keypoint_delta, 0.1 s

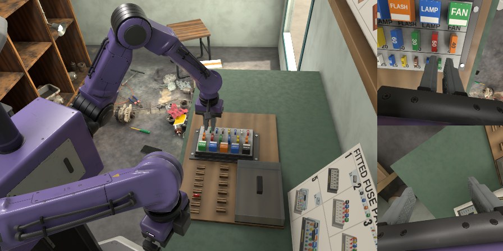R -80 612 299, 0 100 0, 48 0 88, 94. L 23 815 841, 0 100 0, -96 0 27, 15. Base. Camera 905, -5 69 72, 100 7 0

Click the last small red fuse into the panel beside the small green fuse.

R500500500 L491494462504500506498500493 B500500500
